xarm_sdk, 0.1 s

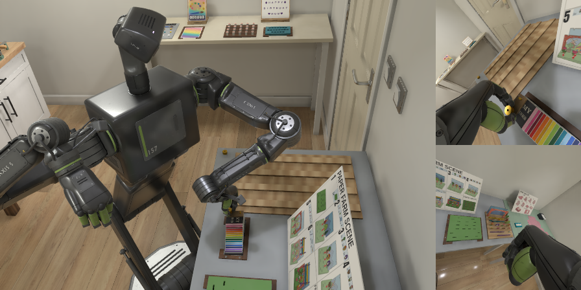R 302 -308 420, 0 0 -100, 100 0 0, 0, tips 21 44 80, 18 46 124, 6 44 74, -10 40 66, -22 38 60. L 254 103 71, 1 1 -100, 34 -94 0, 17, tips 15 -31 123, 23 -58 124, 6 -68 126, -10 -43 55, -22 -42 50. Base. Camera 914 -488 1069, -59 51 -63, 69 72 -7
right.set_servo_cartesian([302.2, -308.3, 419.7, -179.9, 0.0, 90.0])
right.set_gripper_position(0)
right.move_thumb(21.2, 44.0, 80.2)
right.move_index(17.6, 45.5, 123.7)
right.move_middle(5.9, 43.6, 74.3)
right.move_ring(-10.2, 39.9, 66.2)
right.move_little(-22.2, 38.3, 60.2)
left.set_servo_cartesian([253.8, 103.1, 71.1, -179.8, -0.5, 20.1])
left.set_gripper_position(148)
left.move_thumb(14.9, -31.1, 123.4)
left.move_index(23.1, -57.9, 124.3)
left.move_middle(6.4, -67.7, 125.6)
left.move_ring(-10.4, -43.3, 55.5)
left.move_little(-22.1, -42.1, 50.4)
base.move(0.0, 0.0, 0.0)

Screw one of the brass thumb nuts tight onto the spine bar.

right.set_servo_cartesian([302.1, -308.3, 419.6, -179.9, 0.0, 90.0])
right.move_thumb(20.8, 44.2, 80.1)
right.move_index(17.1, 47.6, 124.1)
right.move_middle(5.7, 43.9, 74.4)
right.move_ring(-10.3, 40.1, 66.7)
left.set_servo_cartesian([253.7, 104.0, 70.4, -180.2, -0.5, 46.1])
left.set_gripper_position(143)
left.move_thumb(15.0, -30.8, 123.5)
left.move_index(23.0, -58.3, 124.1)
left.move_middle(6.4, -65.6, 125.6)
left.move_ring(-10.6, -43.6, 55.3)
left.move_little(-21.7, -42.1, 50.3)
